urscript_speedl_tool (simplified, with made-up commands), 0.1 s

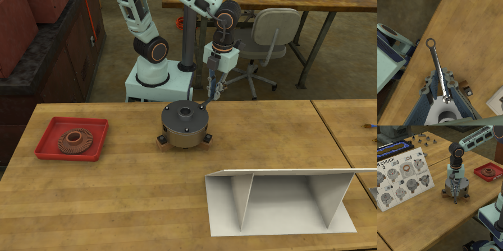R 125 581 714, 0 100 2, 78 2 -63, 12. Base. Camera 1583, 4 73 69, 100 -6 0

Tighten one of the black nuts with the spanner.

speedl(in_tool([0.000, 0.059, 0.001, 0.00, 0.00, 0.67]), a=5)
rq_move(255)
set_base([0.000, 0.000, 0.00])
